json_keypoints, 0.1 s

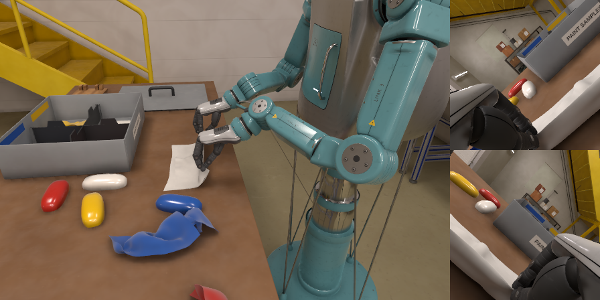R 448 -110 60, 32 0 -95, 95 1 32, 0, tips 14 37 125, 19 48 125, 5 46 125. L 446 86 59, 31 0 -95, -95 -1 -31, 0, tips 16 -42 125, 20 -53 126, 3 -47 125. Base. Camera 446 830 510, -7 -88 -48, -100 8 0
{"right": {"points": [410.3, -110.5, 174.0, 438.8, -110.2, 57.0, 457.7, -110.1, 63.3], "thumb": [13.8, 36.6, 124.7], "index": [19.0, 47.8, 124.6], "middle": [4.7, 46.3, 124.9]}, "left": {"points": [408.3, 85.4, 173.1, 436.2, 85.4, 56.0, 455.2, 85.7, 62.2], "thumb": [15.7, -41.7, 125.0], "index": [19.8, -53.2, 126.2], "middle": [3.1, -46.5, 125.0]}, "base": [0.0, 0.0, 0.000]}

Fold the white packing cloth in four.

{"right": {"points": [393.9, -110.2, 161.8, 426.2, -110.2, 45.8, 445.3, -110.0, 52.9], "thumb": [16.8, 57.5, 117.5], "index": [19.1, 35.3, 120.0], "middle": [5.2, 41.2, 122.1]}, "left": {"points": [391.8, 84.9, 160.9, 423.9, 85.6, 44.9, 442.6, 85.8, 51.8], "thumb": [17.2, -61.7, 116.2], "index": [20.2, -38.8, 120.7], "middle": [4.9, -40.9, 122.2]}, "base": [0.0, -0.3, 0.000]}
